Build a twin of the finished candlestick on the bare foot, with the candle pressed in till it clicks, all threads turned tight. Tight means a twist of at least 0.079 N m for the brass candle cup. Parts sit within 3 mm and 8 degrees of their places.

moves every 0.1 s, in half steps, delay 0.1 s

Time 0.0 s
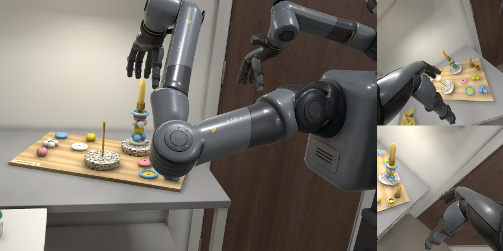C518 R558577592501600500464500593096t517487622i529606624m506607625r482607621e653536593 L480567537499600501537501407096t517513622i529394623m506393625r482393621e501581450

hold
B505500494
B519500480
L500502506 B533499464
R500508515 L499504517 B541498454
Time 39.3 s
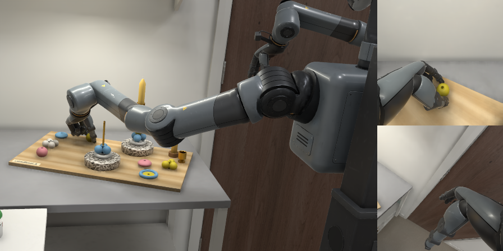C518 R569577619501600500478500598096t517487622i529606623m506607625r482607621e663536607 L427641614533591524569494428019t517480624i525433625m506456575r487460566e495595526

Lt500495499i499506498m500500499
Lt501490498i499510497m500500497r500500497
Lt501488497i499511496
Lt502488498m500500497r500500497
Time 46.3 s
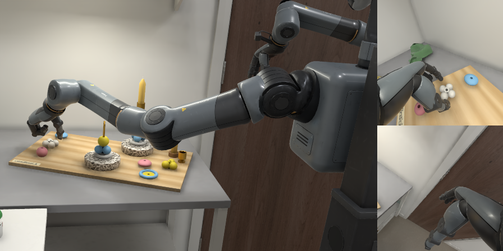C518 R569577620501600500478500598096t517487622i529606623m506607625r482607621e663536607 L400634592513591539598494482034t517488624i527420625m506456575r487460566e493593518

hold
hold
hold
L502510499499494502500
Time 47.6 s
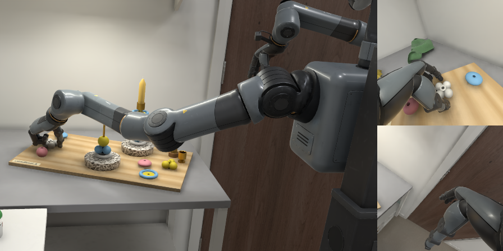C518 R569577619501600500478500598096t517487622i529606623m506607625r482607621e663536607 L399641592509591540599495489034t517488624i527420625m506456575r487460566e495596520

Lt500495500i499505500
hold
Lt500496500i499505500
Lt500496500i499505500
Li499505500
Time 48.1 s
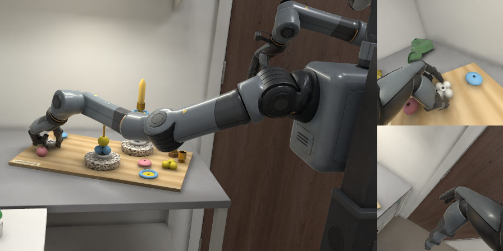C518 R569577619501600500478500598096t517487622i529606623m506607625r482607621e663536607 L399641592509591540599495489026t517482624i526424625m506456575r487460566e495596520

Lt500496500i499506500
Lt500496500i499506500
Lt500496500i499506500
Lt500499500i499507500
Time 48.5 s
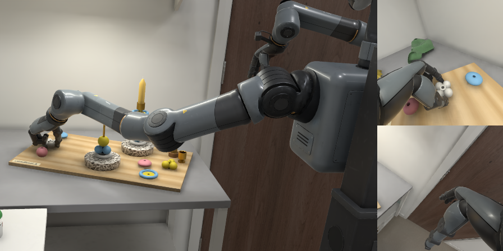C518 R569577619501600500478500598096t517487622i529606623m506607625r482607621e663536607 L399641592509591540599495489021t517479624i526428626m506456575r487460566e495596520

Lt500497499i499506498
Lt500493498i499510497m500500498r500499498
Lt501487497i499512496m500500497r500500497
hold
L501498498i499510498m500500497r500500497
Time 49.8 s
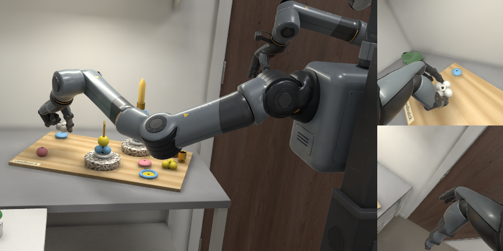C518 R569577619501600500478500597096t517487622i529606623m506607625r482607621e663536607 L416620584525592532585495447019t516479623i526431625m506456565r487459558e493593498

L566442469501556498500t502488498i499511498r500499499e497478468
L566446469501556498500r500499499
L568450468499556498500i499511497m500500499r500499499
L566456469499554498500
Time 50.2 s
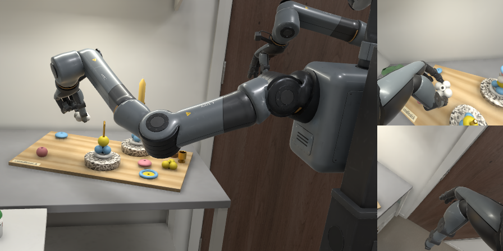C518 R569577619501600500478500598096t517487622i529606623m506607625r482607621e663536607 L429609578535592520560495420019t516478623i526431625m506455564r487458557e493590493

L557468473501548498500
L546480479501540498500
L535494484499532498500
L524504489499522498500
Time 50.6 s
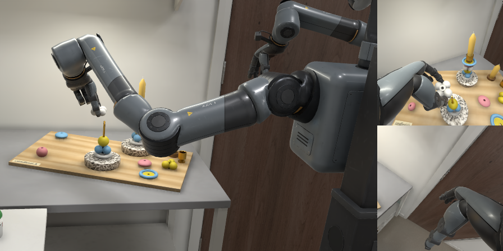C518 R569577619501600500478500598096t517487622i529606623m506607625r482607621e663536607 L443602571540592506525495403019t516478623i526431625m506455563r486457556e493588491

L515510496499512498500t503490498i499509498
L508510498t503494499i500505499
L504506499t503495499i500504499m500500501r500500501
Lt502495499m500501502r500501502
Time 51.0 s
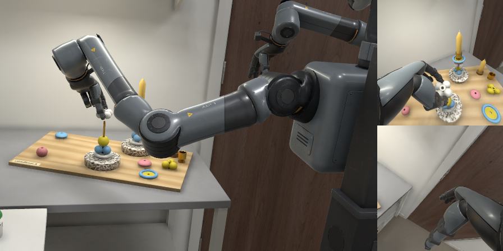C518 R569577619501600500478500598096t517487622i529606623m506607625r482607621e663536607 L446604570541591502518494402020t517479623i526430625m506455563r486457556e493589491

L500500500m500501503
Lt500495499
hold
L500502500
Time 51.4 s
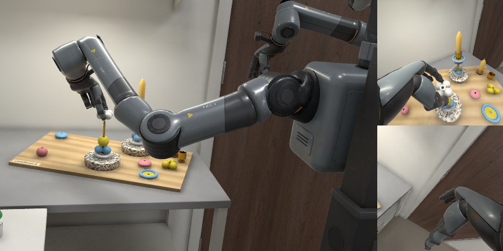C518 R569577619501600500478500598096t517487622i529606623m506607625r482607621e663536607 L446604569541591502518494402019t517479623i526430625m506456566r487458558e493589491

L502506499
L502510499
L502508499
L500508500
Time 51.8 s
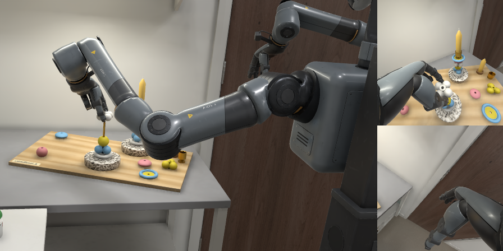C518 R569577619501600500478500598096t517487622i529606623m506607625r482607621e663536607 L446606569541591502518494402019t517479623i526430625m506456566r487458558e494590490

L500508500
L500508500
L502508499
hold
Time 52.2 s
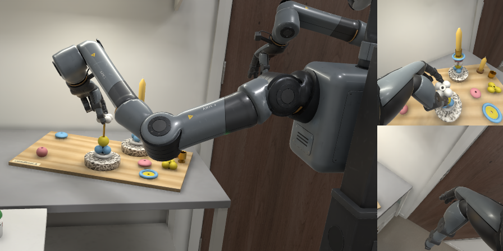C518 R569577619501600500478500598096t517487622i529606623m506607625r482607621e663536607 L446608570541591502518494402019t517479623i526430625m506456566r487458558e494591490

hold
hold
L500528500
L500554500
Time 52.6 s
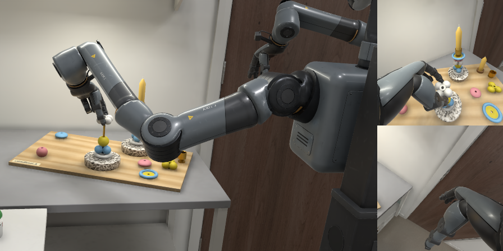C518 R569577619501600500478500598096t517487622i529606623m506607625r482607621e663536607 L446609570541591502518494402019t517479623i526430625m506456566r487458558e495592490

L500554500
L502538499r500500501
L502518499
hold
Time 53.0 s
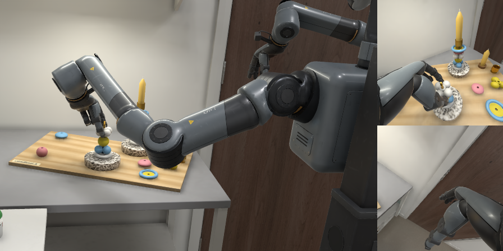C518 R569577619501600500478500598096t517487622i529606623m506607625r482607621e663536607 L446619570541591502518494402019t516478623i526430625m506456566r487458559e496595490

hold
hold
Lt501496500i499504500
Lt500499500i500501500
Lt500501500i500499500
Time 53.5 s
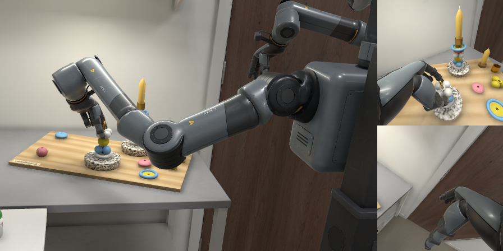C518 R569577619501600500478500598096t517487622i529606623m506607625r482607621e663536607 L446619570541591502518494402019t516479623i526430625m506456566r487458559e496595490

Lt500501500
Lt500502500i500498500
L502494499t500503500i500498500
L504478499t500506500i500493500m500500501r500500501
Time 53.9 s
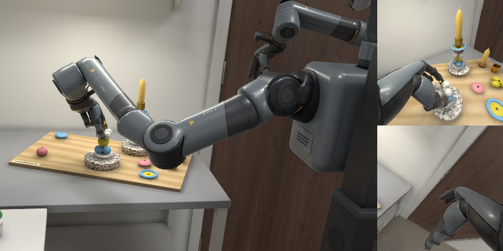C518 R569577619501600500478500598096t517487622i529606623m506607625r482607621e663536607 L446619569541591502518494402023t516481623i526427625m506456566r487458559e496595490

L511462501501502502500t501509500i501491500m500500505r500501504
L542448509500510508500m500500506r500501505
L577446516501518516500m500500506r500501505
L599482518499524519500m500500504r500500504e519512465
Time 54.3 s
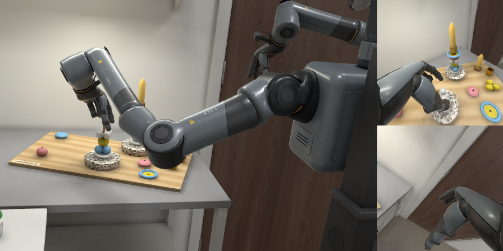C518 R569577619501600500478500598096t517487622i529606623m506607625r482607621e663536607 L452610571536593500513495401035t517489623i527419625m506456571r487459563e496594488

L605526518501526518500e528524465
L590564518502522516500r500500501
L573586515501518512500m500500501
L548588509502512508500
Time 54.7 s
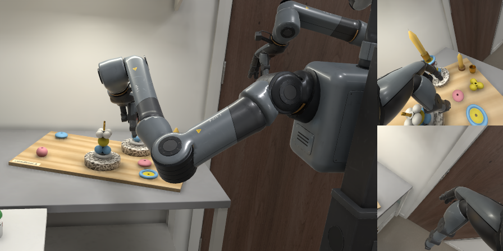C518 R569577619501600500478500598096t517487622i529606623m506607625r482607621e663536607 L475621575521598495494496400036t517490623i527418625m506456574r487459566e504601480

L529578506503508503500
L515556502501504502500
L506538500
L500518500
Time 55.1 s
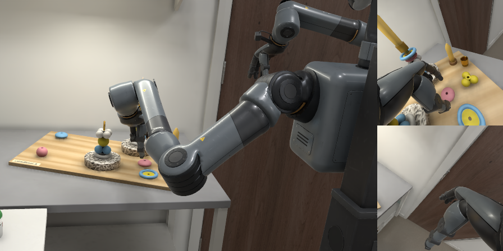C518 R569577619501600500478500598096t517487622i529606623m506607625r482607621e663536607 L479634575519598495491497400036t517490623i527418625m506456575r487459566e508605478

hold
hold
hold
L502512499
L501524502
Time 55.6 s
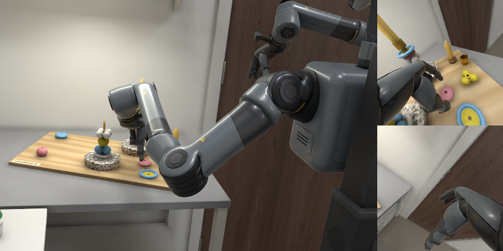C518 R569577619501600500478500598096t517487622i529606623m506607625r482607621e663536607 L478635575519598495491497400036t517490623i527418625m506456575r487459566e508605478

L500528500
L500524500
L500518500
L500512500
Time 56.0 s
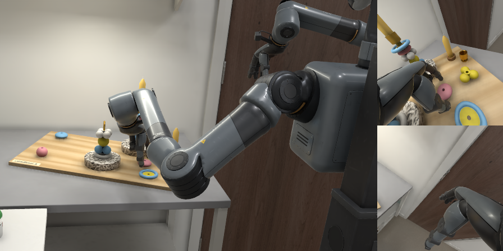C518 R569577619501600500478500598096t517487622i529606623m506607625r482607621e663536607 L478641575519598495491497400036t517490623i527418625m506456575r487459566e509606478

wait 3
L502502499
L502504499
L500500500
hold
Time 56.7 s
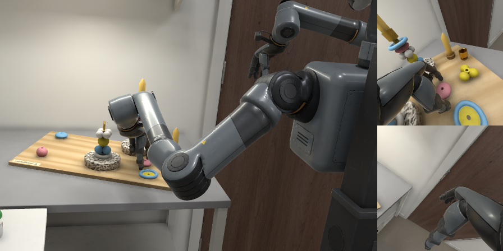C518 R569577619501600500478500598096t517487622i529606623m506607625r482607621e663536607 L478642575519598495491497400036t517490623i527418625m506456575r487459566e510607478

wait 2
Li500499500
hold
Lt500498501i500501500
Lt500495501i500505500
Lt500495500
Li500505500
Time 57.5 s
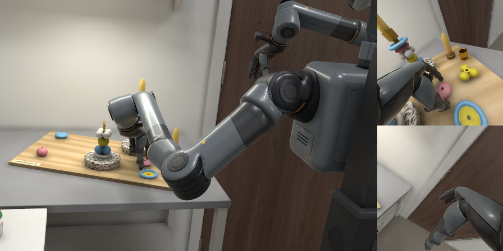C518 R569577619501600500478500598096t517487622i529606623m506607625r482607621e663536607 L478642576519598495491497400031t517486624i526421625m506456575r487459566e509607478

Lt500497500i500505500
Lt500497500i500505500
Lt500497500i500506500
Lt500496500i500506500
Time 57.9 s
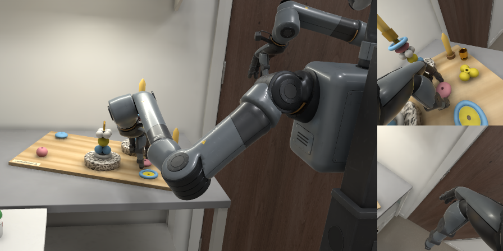C518 R569577619501600500478500598096t517487622i529606623m506607625r482607621e663536607 L478642576519598495491497400025t517483624i526426625m506456575r487459566e509607478

Lt500499500i500502500
Lt500495499i500505498m500500499
Lt500491499i499509498m500500497r500500497
Lt500490499i499510498
L500500500502500499500t501490498i499510498m500500497r500500497
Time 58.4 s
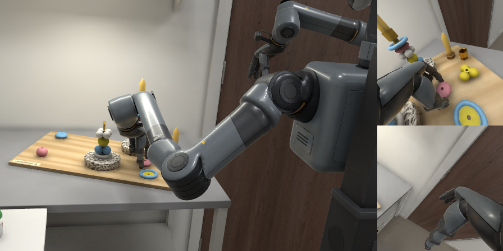C518 R569577619501600500478500598096t517487622i529606623m506607625r482607621e663536607 L478642575519598495491497400024t516482624i526428625m506456573r487459565e509607478

Lt501490498m500500497r500500497
Lt502489498m500500497
Lm500500497r500500497
hold
L500484500m500500497r500499497
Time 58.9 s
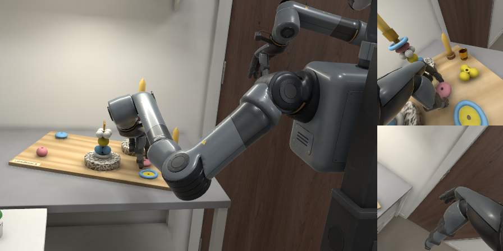C518 R569577619501600500478500598096t517487622i529606623m506607625r482607621e663536607 L478642575519598496491498400023t516482623i526428625m506456569r487459560e510607478

L499464498
L491434496
L480406495498498501500m500500497r500499498
L467396495
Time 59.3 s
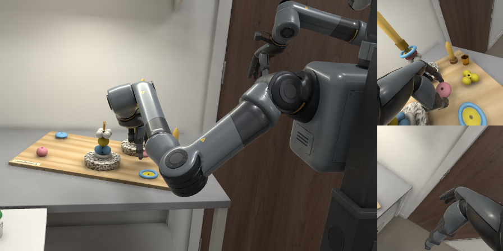C518 R569577619501600500478500598096t517487622i529606623m506607625r482607621e663536607 L477631575519598496491498400023t516482623i526428625m506456566r487458558e508605478

L452402493500498500500
L435414489
L421428485500496500500
L417444486
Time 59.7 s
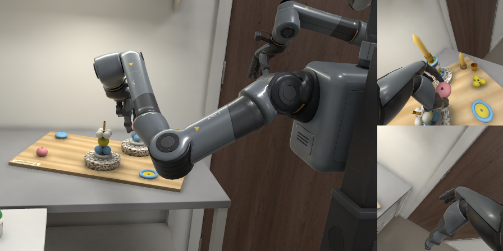C518 R569577619501600500478500598096t517487622i529606623m506607625r482607621e663536607 L463609573519598496494497400023t516482623i526428625m506456564r486458556e498595484

L423466486500496500500
L439484490500496500500
L454496492
L472504496
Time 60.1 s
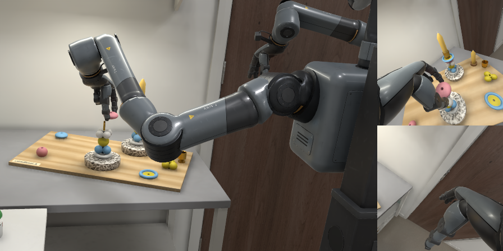C518 R569577619501600500478500598096t517487622i529606623m506607625r482607621e663536607 L448604570520598497496498400023t516482623i526428625m506456564r486458556e494589489

L485506498
L493504498500498500500
Lt503489499m500499500
hold
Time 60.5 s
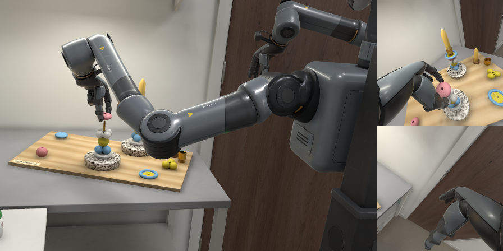C518 R569577619501600500478500598096t517487622i529606623m506607625r482607621e663536607 L446605570520598497497498400024t516482623i526428625m506456564r486458556e493589490

hold
L502502499
L502504499
L502506499
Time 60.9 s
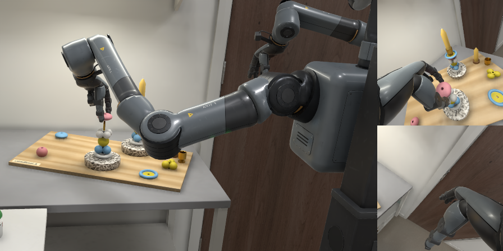C518 R569577619501600500478500598096t517487622i529606623m506607625r482607621e663536607 L446606570520598497497498400024t517482624i526428625m506455564r486458556e494589490

L500508500
L500508500
L501508502
L502508501
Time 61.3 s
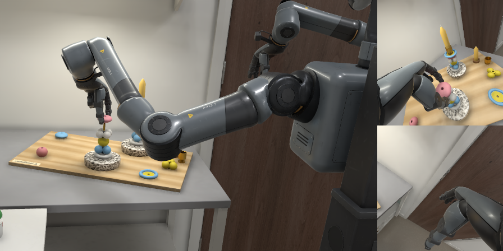C518 R569577619501600500478500598096t517487622i529606623m506607625r482607621e663536607 L446607570520598497497498400024t517482624i526428625m506455564r486458556e494590489

L502504499
hold
hold
L500514500
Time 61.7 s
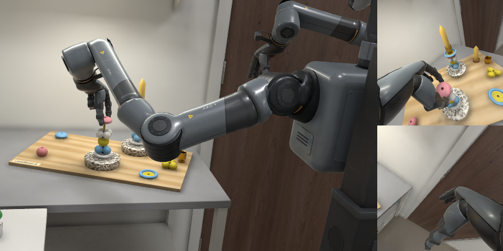C518 R569577619501600500478500598096t517487622i529606623m506607625r482607621e663536607 L446608570520598497497498400024t517482624i526428625m506455564r486458556e494590489

L500528500
L502528499
L502520499
hold
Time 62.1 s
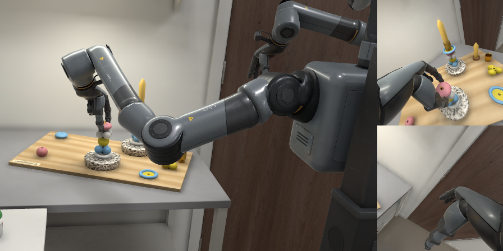C518 R569577619501600500478500598096t517487622i529606623m506607625r482607621e663536607 L446613570520598497497498400024t517482624i526428625m506455564r486458556e495592489

L502502499
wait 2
Lt501495499i500505499
Lt499500500i500501500
Lt500501500i500499500
